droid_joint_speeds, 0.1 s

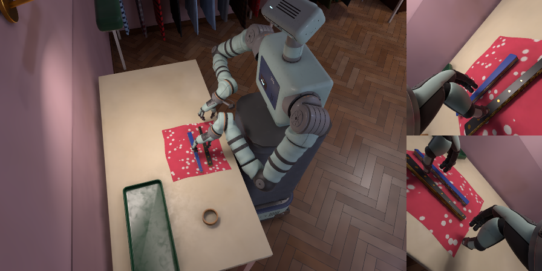R joints 26 46 -65 141 40 -117 118, 299 -135 54, 0 0 -100, 100 1 0, 27, tips 13 20 105, 18 59 105, 4 59 106. L joints 26 18 -54 119 37 -123 106, 366 31 49, 0 0 -100, -100 -3 0, 44, tips 13 -11 105, 18 -67 106, 3 -67 105. Torso joints 287. Base. Camera 528 728 1133, -14 -57 -81, -97 23 0

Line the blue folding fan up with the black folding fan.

[0.00, 0.30, 0.04, 0.06, -0.04, 0.31, -0.09, 0.67, 0.000, 0.000, 0.000, 0.000, 0.000, 0.000, 0.000, 0.000, 0.000, 0.34, -0.26, 0.07, -0.55, 0.11, 0.06, 0.02, 0.46, 0.000, 0.000, 0.000, 0.000, 0.000, 0.000, 0.000, 0.000, 0.000, -0.001, 0.000, 0.000, 0.00]
